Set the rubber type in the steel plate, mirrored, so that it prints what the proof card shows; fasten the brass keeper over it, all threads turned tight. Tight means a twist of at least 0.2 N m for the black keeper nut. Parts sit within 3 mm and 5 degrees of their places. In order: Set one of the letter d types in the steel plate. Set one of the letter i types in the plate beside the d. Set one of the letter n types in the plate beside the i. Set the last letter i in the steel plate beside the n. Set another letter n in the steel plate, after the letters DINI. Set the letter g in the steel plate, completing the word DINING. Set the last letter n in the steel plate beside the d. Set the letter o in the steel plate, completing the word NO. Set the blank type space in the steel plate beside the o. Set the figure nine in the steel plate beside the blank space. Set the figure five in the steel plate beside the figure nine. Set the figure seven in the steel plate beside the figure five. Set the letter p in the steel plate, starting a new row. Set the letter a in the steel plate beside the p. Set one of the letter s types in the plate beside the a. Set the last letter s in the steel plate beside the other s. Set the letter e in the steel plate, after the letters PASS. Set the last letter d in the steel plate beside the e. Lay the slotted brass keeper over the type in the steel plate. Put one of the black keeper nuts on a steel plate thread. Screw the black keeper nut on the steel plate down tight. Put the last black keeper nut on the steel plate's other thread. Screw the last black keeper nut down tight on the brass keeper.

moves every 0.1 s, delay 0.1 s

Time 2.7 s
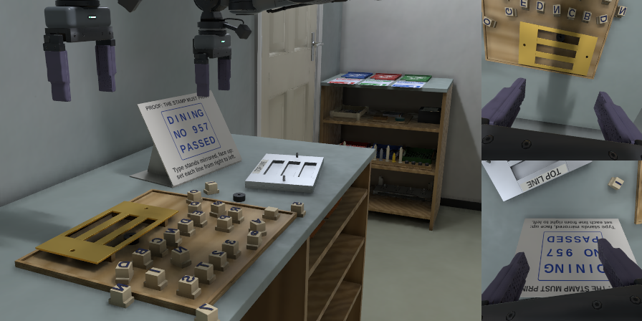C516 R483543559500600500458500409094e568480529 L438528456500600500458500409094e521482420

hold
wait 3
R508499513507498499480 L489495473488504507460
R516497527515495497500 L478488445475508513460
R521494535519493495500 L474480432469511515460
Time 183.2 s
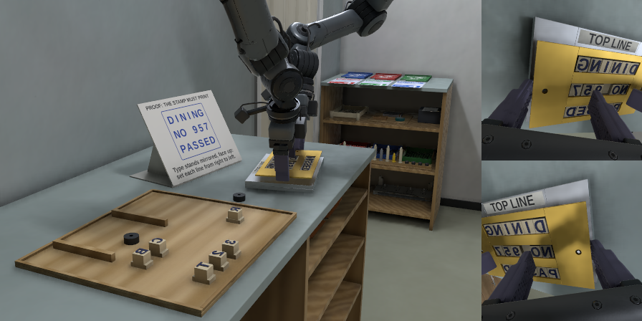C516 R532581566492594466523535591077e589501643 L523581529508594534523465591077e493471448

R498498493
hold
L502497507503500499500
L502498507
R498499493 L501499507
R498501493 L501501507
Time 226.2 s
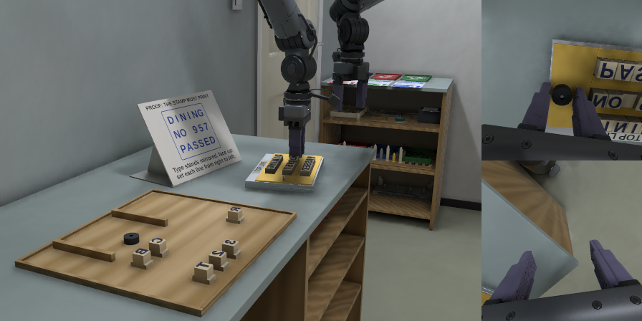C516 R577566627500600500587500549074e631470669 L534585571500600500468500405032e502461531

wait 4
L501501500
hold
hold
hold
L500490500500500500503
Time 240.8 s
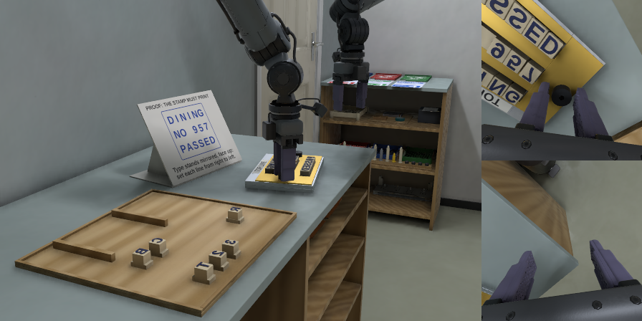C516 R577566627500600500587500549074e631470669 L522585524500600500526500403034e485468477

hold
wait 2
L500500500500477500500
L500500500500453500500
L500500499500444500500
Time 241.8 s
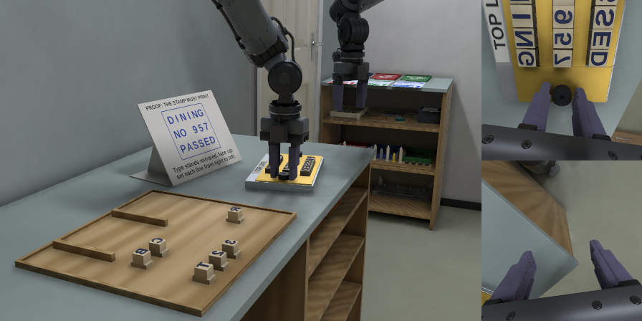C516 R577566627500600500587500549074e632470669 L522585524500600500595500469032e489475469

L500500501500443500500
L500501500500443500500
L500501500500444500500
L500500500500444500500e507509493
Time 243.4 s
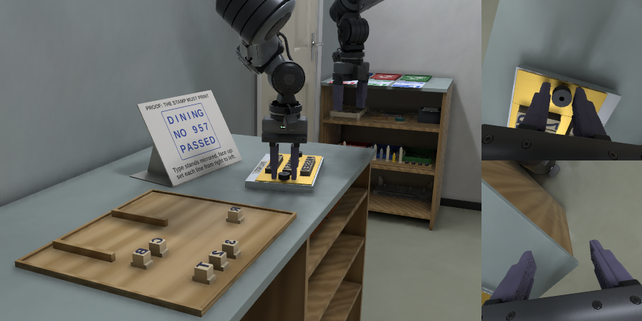C516 R577566627500600500587500549074e632470669 L522585523500600500400500503032e505495454

L500500501500444500500
L500500500500444500500e503501499
L500500499500448500483
L499500500500467500500
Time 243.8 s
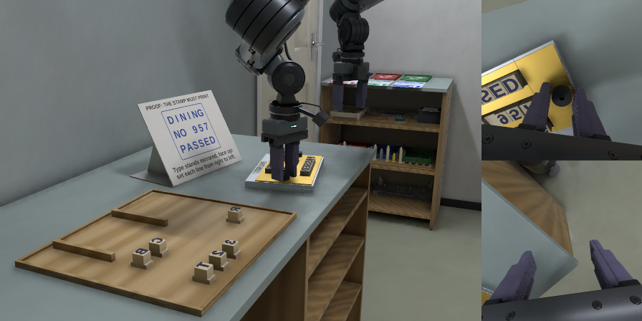C516 R577566627500600500587500549074e631470669 L522585524500600500433500426032e508497453

hold
L500500500500498500500
hold
hold
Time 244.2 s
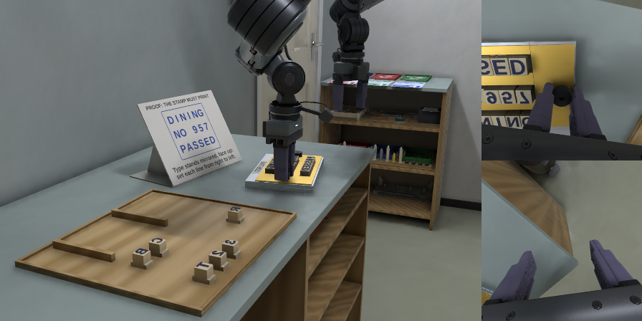C516 R577566627500600500587500549074e631470669 L522585524500600500457500410025e509498453

hold
hold
L500500500500524500500e493494502
L500500500500547500500
L500500500500555500500
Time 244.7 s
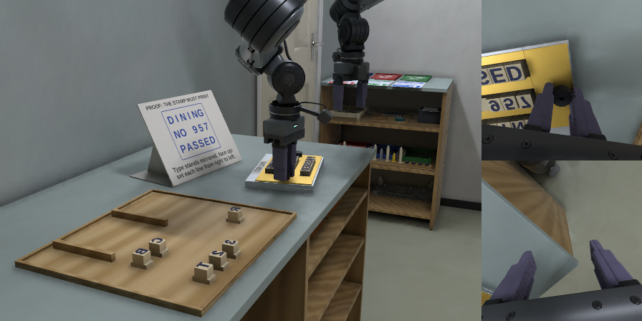C516 R577566627500600500587500549074e632470669 L522585524500600500436500423025e508497453

L500500500500555500500
L500500500500555500500
L500500500500555500500e488489505
L500500500500556500500
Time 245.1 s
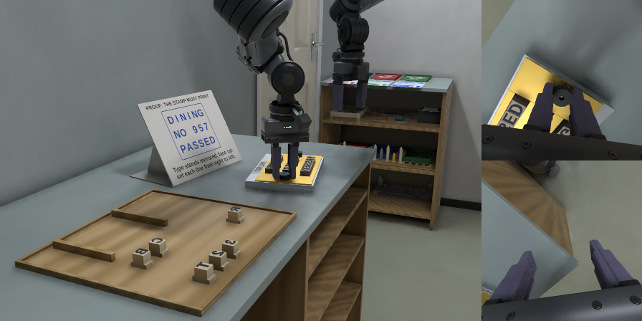C516 R577566627500600500587500549074e632470669 L522585524500600500400500495025e504493455

L500500500500556500500
L500500500500555500500
L500500500500555500500
L500500500500556500500e490489507
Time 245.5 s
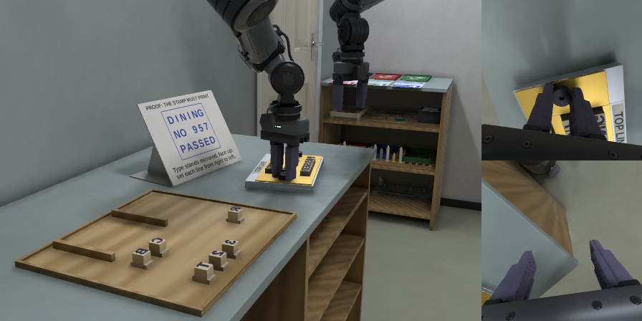C516 R577566627500600500587500549074e632470669 L522585524500600500430500571025e499489458

L500500500500556500500
L500500500500555500500
L500500500500553500500
L500500500500540500500
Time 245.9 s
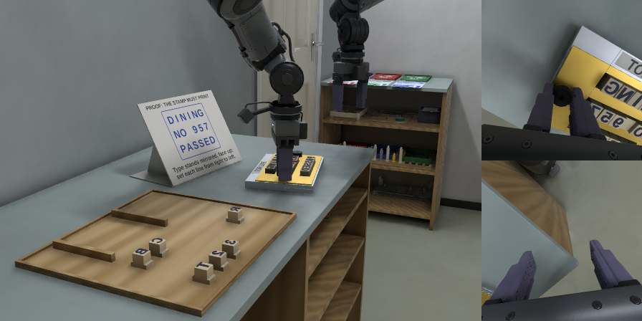C516 R577566627500600500587500549074e632470669 L522585524500600500506500600025e495485461

L500500500500526500500
L500500500500520500500e495494505
L500500500500518500500
L500500500500518500500
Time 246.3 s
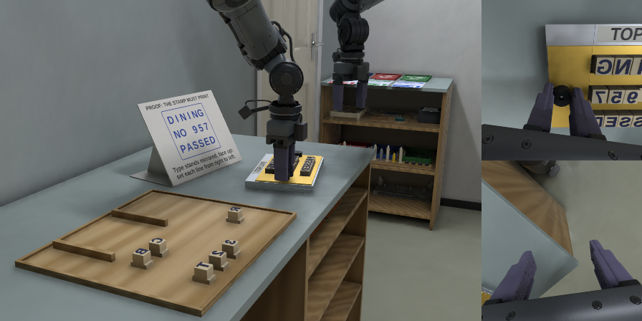C516 R577566627500600500587500549074e632470669 L522585524500600500545500589025e493482463

L500500500500521500500
L500500500500534500500
L500500500500547500500
L500500500500554500500
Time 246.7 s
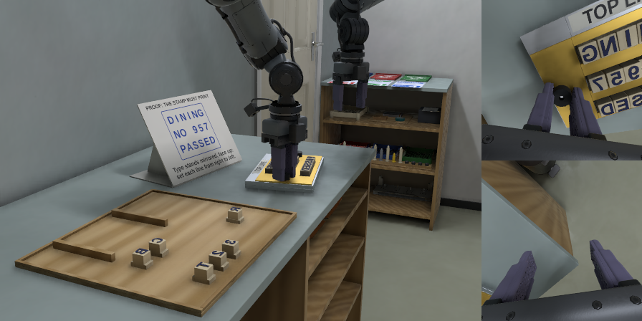C516 R577566627500600500587500549074e632470669 L522585524500600500579500561025e492480465

L500500500500555500500e491485513
L500500500500555500500
L500500500500556500500
L500500500500555500500
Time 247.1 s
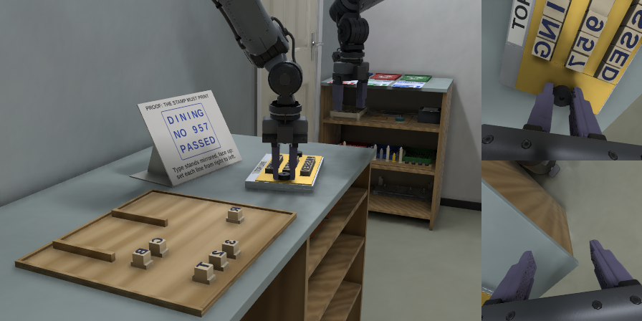C516 R577566627500600500587500549074e632470669 L522585524500600500598500483025e488474471

L500500500500555500500e497494507
L500500500500556500500
L500500500500552500510
L500500500500532500507
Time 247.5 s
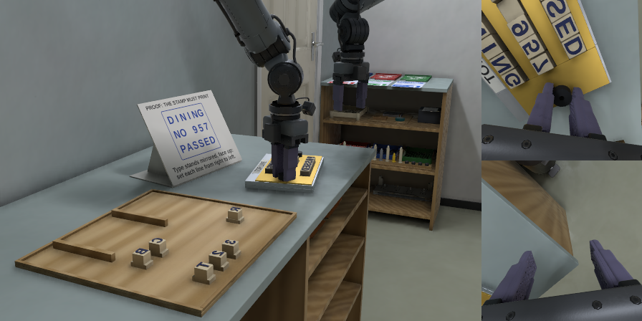C516 R577566627500600500587500549074e631470669 L522585524500600500553500415025e486470475

L500500500500511500500
hold
hold
hold
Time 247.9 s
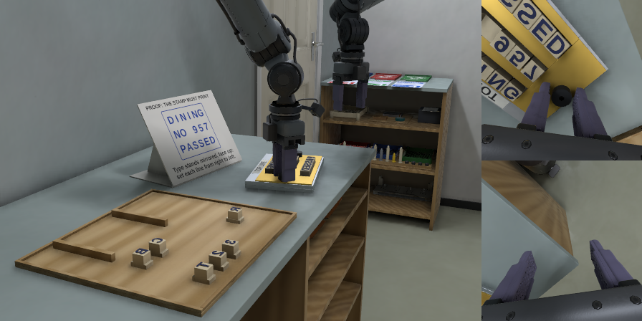C516 R577566627500600500587500549074e631470669 L522585524500600500536500407032e486468477

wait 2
L500500500500477500500
L500500500500453500500
L500500499500445500500
L500500500500445500500
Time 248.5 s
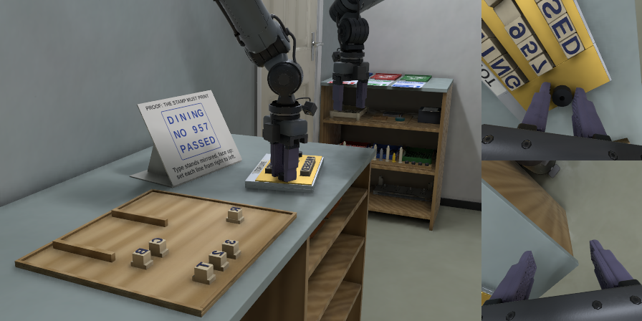C516 R577566627500600500587500549074e631470669 L522585524500600500566500425032e487471474

L500500500500445500500
L500500500500445500500
L500500500500444500500
L500500500500444500500
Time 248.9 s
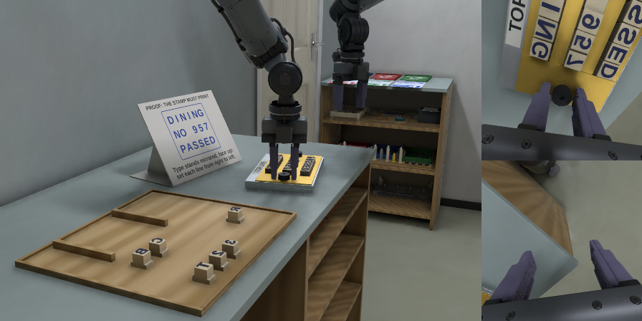C516 R577566627500600500587500549074e632470669 L522585524500600500600500499032e490477467

L500500500500445501500
L500500500500445501500e507510493
L500500500500445500500
L499500500500444500500
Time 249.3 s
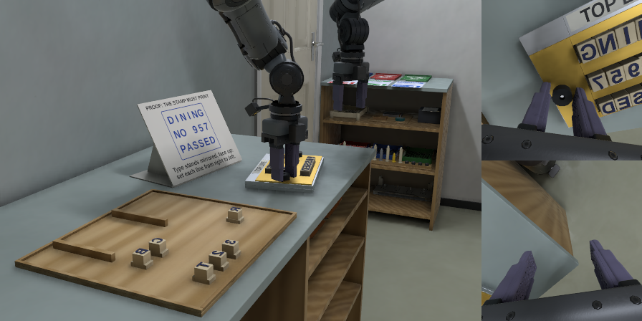C516 R577566627500600500587500549074e632470669 L522585524500600500568500574032e493482463

L500501500500444500500
L501501500500445500500
L500500500500445500500
L500500500500445500500e507508495
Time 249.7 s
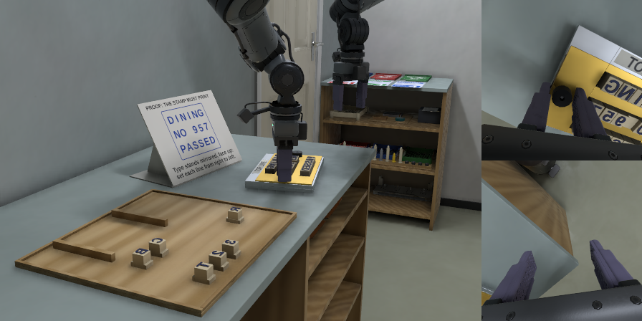C516 R577566627500600500587500549074e631470669 L522585524500600500490500599032e498487459

L500500500500445500500
L500500500500445500500
L500500500500444500500
L500500500500444500500
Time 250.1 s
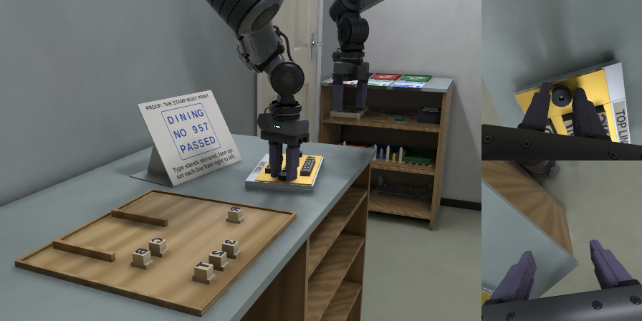C516 R577566627500600500587500549074e631470669 L522585524500600500419500559032e501491456

L500500500500445500500e508507496
L500500500500445500500
L500500501500444500500
L501500500500444500500
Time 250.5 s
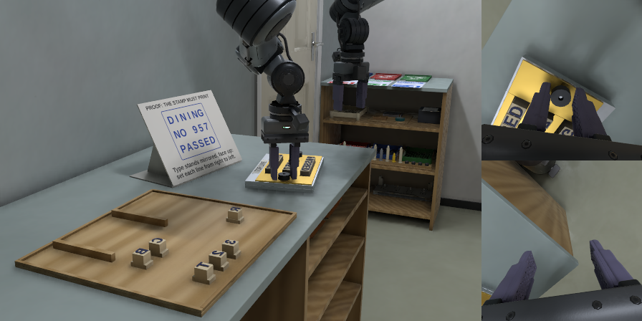C516 R577566627500600500587500549074e632470669 L522585524500600500402500479032e505495454

L500500500500445500500
L500500500500449500483
L500500500500468500500e504503498
hold
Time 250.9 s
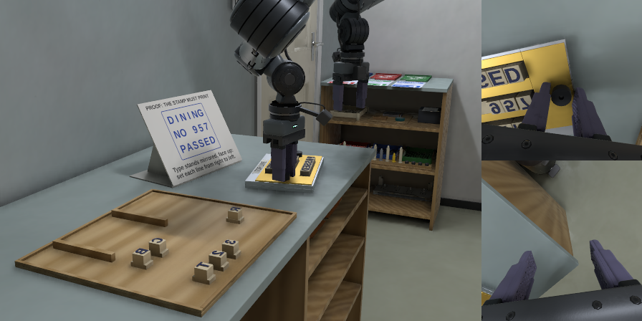C516 R577566627500600500587500549074e632470669 L522585524500600500448500414032e510499453

L499500500500498500500
hold
hold
hold
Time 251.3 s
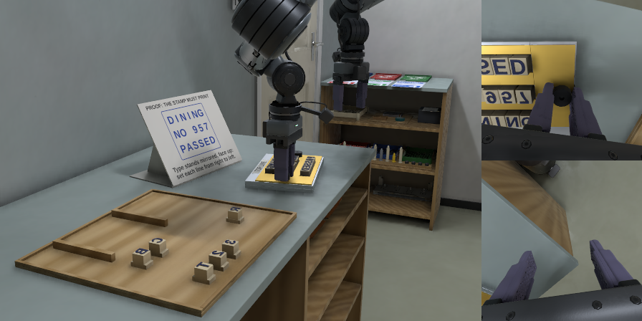C516 R577566627500600500587500549074e632470669 L522585524500600500458500409025e510499453

hold
L499500500500524500500
L499500500500547500500
L499500500500554500500
L499500500500555500500
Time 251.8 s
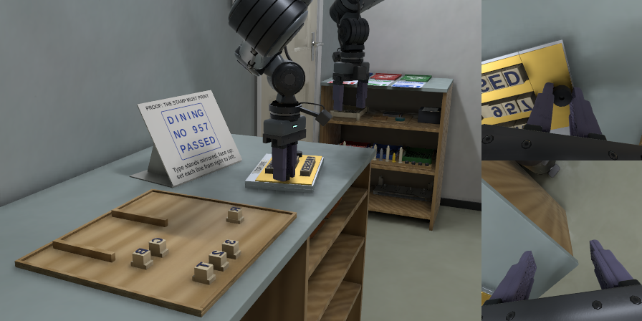C516 R577566627500600500587500549074e632470669 L522585524500600500429500429025e509498453

L500500500500556500500e488489503
L500500500500555500500
L500500500500555500500
L500500500500553499500
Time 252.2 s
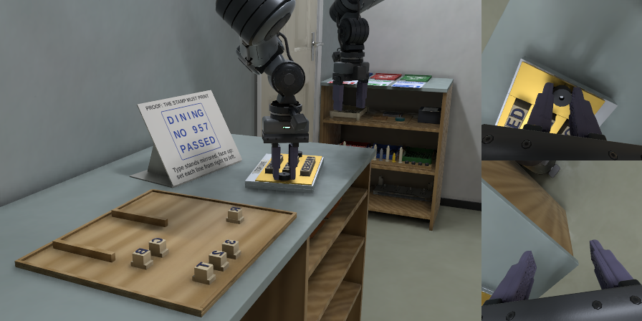C516 R577566627500600500587500549074e632470669 L522585524500600500400500505025e504494455

L500500500500540499500
L500500500500526500500
L500500500500520500500
L500500500500519500500
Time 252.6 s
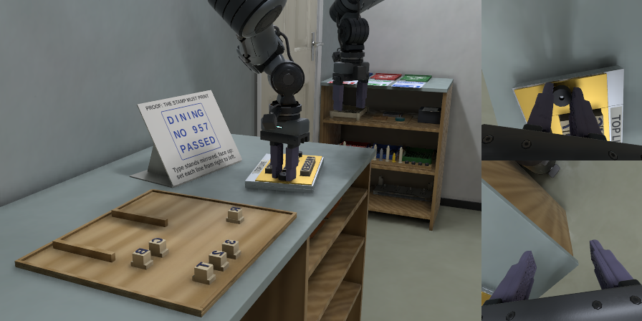C516 R577566627500600500587500549074e632470669 L522585524500600500421500561025e501491456

L500500500500518500500
L500500500500520500500e494494503
L500500500500534500500
L500500500500548500500
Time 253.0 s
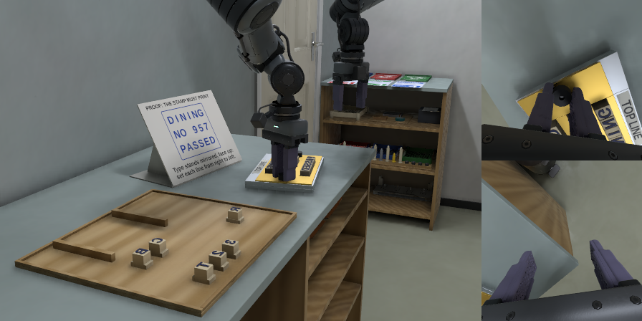C516 R577566627500600500587500549074e632470669 L522585524500600500443500582025e500489458

L500500500500554500500
L500500500500555500500
L500500500500555500500
L500500500500555500500e490488509
